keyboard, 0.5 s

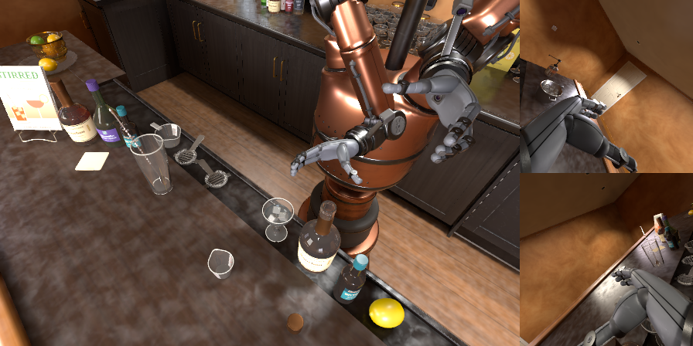R 130 439 400, -30 15 -94, -95 4 30, 81, tips 13 -25 94, 18 103 95, 3 104 96, -11 105 93. L 187 207 289, -89 -5 -46, -44 -16 88, 81, tips 13 10 103, 18 -89 104, 3 -89 105, -11 -90 102. Camera 708, 0 73 68, 100 0 0

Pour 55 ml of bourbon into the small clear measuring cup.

R> d29 f8 s2 i1 e1 j1
